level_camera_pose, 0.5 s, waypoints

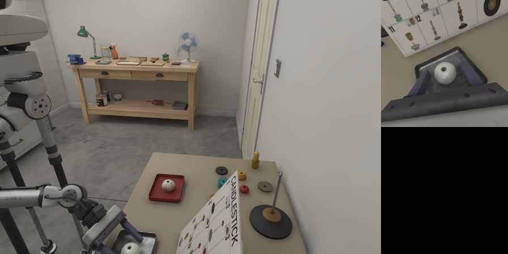R -168 589 407, 74 57 -34, -41 -1 -91, 72. Base. Camera 617, 0 44 90, 100 0 0
R458647352574557466459499409072 B500500500

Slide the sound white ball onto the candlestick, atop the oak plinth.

R458647352575557466459499409041
